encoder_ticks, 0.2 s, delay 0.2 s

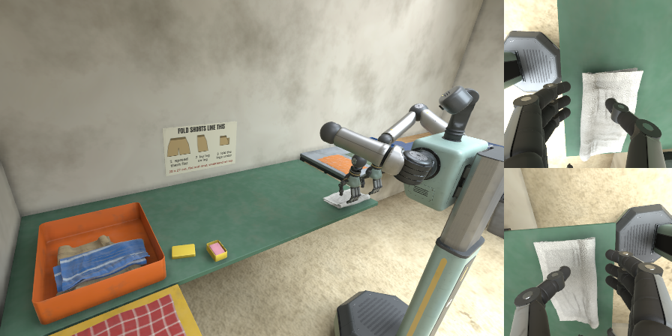R joints 112 30 -127 128 -59 -5 4, 418 -146 83, 9 0 -100, -100 4 -9, 53, tips 0 -36 145, 23 35 147, 0 34 146, -23 35 147. L joints 101 18 -112 119 -70 -6 6, 422 55 80, 10 0 -100, 99 -6 9, 53, tips 0 36 145, 23 -35 147, 0 -35 146, -23 -35 147. Torso joints 726. Base. Camera -336 1295 830, 73 -54 -42, -57 -82 7
3319,2384,605,3502,1379,1988,2098,53,0,-36,145,23,35,147,0,34,146,-23,35,147,3194,2255,771,3404,1255,1984,2112,53,0,36,145,23,-35,147,0,-35,146,-23,-35,147,726,0,0,2048

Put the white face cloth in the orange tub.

3285,2394,614,3494,1369,1962,2085,53,0,-37,145,23,35,147,0,34,146,-23,35,147,3176,2247,761,3396,1262,1966,2116,54,0,36,145,23,-35,147,0,-35,146,-23,-35,147,727,0,0,2048
